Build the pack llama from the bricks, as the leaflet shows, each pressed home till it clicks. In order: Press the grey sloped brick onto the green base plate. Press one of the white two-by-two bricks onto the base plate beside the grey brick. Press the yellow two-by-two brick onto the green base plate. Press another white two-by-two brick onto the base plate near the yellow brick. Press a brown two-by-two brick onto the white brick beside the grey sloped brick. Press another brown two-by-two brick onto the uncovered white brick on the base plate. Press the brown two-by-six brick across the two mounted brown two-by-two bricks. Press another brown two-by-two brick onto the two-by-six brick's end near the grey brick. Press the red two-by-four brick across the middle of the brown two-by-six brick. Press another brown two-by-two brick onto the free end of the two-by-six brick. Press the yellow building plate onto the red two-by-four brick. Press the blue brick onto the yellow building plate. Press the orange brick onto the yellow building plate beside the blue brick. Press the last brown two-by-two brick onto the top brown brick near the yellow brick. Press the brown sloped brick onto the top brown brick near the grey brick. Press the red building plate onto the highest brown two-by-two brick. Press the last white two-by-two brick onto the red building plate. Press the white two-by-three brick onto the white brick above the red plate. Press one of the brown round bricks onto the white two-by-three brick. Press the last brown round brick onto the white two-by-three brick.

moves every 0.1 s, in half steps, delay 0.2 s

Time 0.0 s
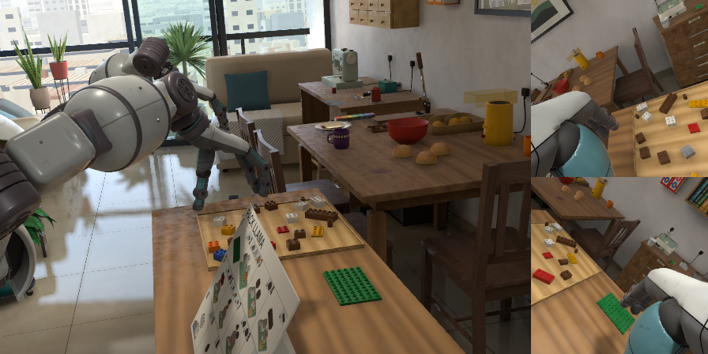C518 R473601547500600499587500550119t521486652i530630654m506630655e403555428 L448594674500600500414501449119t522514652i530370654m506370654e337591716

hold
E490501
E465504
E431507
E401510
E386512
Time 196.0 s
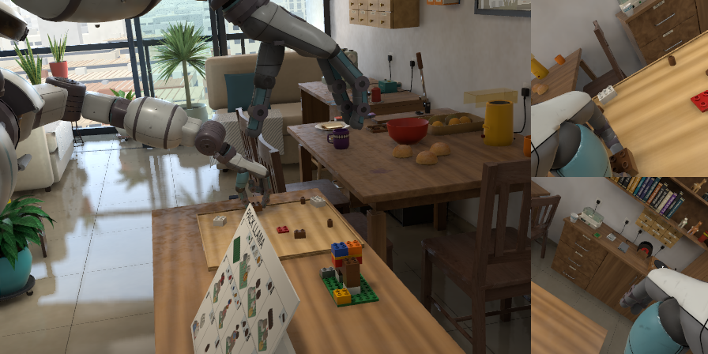C518 R508545458500600499598500519119t521486652i530630654m506630655e399489371 L482658689500600500404500473012t521465653i524419654m509446580e349567688

L543470397500502500500e548510496
L542472396500504500500e555506495
L542472396
L542474396
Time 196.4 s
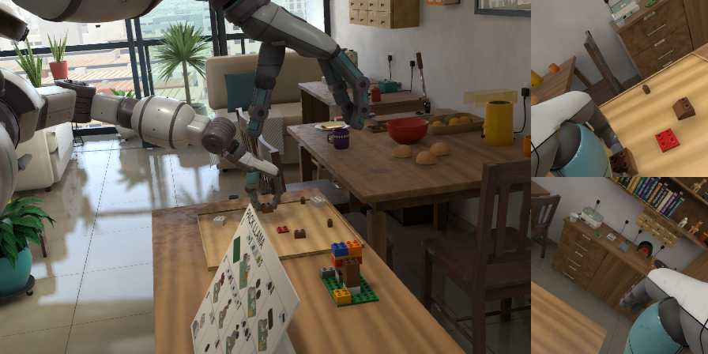C518 R508545457500600499598500519119t521486652i530630654m506630655e399489371 L491652668501600500404501474013t521465653i524419654m509445579e357569688

L542472396498504499500
L542474394
L542476396500504500500e578510479
L544474395e582506476
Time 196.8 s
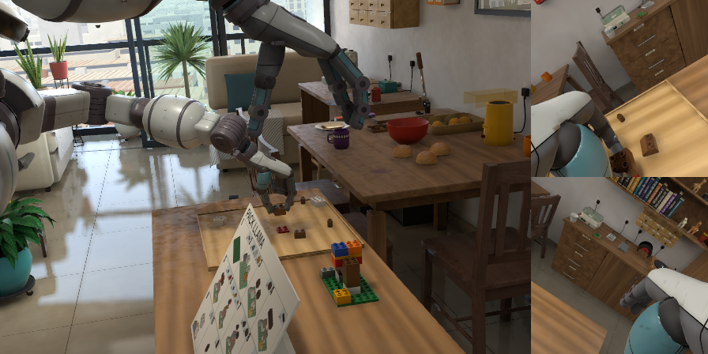C518 R508545457500600499598500519119t521486652i530630654m506630655e399490371 L500646646501600500403501476013t521465653i524419654m509445578e369572686

L544474395500502500500e583508472
L541480393500504500500t503483496e582512470
L542478396e585510464
L542476396e585508460
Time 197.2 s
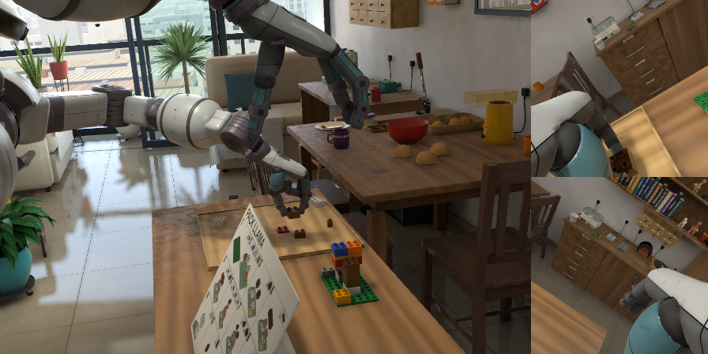C518 R508545457500600499598500519119t521486652i530630654m506630655e399489371 L509641624501600500403501478013t521465653i524419654m509445578e386574681

L542478394500502500500e586508456
L542480394500504500500e586508452
L542482394e586506447
L542482394e584504442
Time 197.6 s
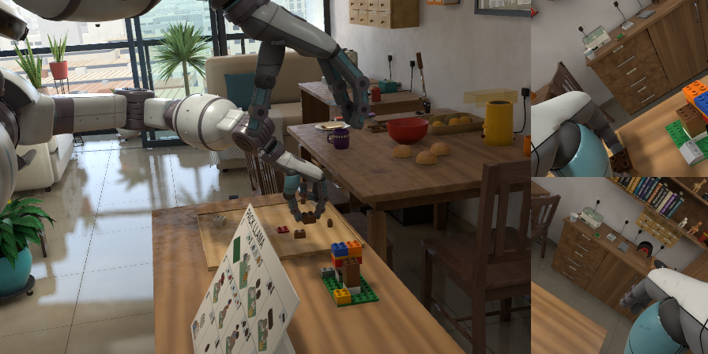C518 R508545457500600499598500519119t521486652i530630654m506630655e399489371 L518636602501600500402501479013t522465653i524419654m509445578e404575673

L542486394500502500500e582506437
L542490394499504497500e579506433
L541494398e574506431
L535502410e562508436
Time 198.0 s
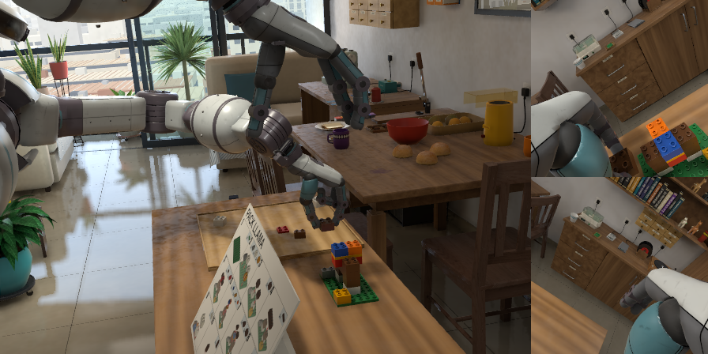C518 R508545457500600499598500519119t521486652i530630654m506630655e399489371 L527633580501600500402501481013t522465653i524419654m509445578e422577661

L529508428500502500500
L517518455
L508518477
L503512495
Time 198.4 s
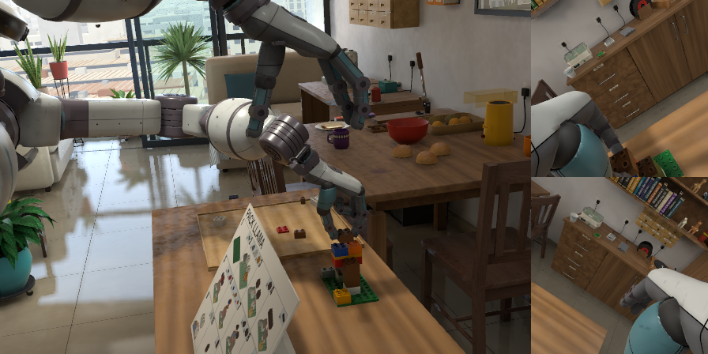C518 R508545457500600499598500519119t521486652i530630654m506630655e399489371 L534633561501600500402501483013t522465653i524419654m509445578e435578648

hold
hold
hold
hold
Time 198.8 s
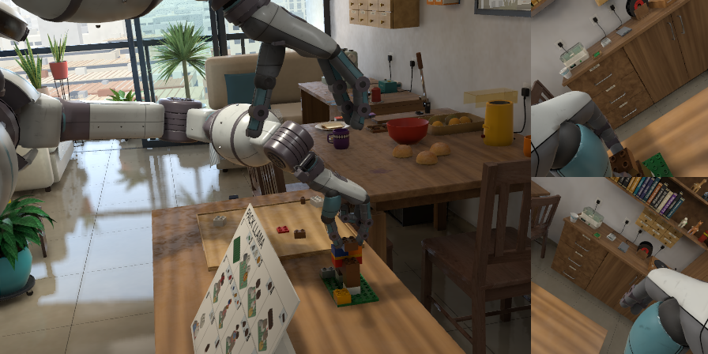C518 R508545458500600499598500519119t521486652i530630654m506630655e399490371 L536635558501600500401501483013t522465653i524419654m509445578e437580645

L500504500
L501506503502500501500
L501510503
L500510500
